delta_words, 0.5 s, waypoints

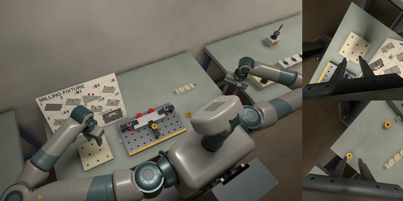R 515 1016 725, -1 100 -1, -87 0 49, 46. L -245 978 393, 0 100 0, -91 0 40, 48. Base. Camera 1136, 3 83 55, 100 -4 0

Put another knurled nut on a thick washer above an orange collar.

R right 17 down 105 ccw 5 L away 1 B500500500
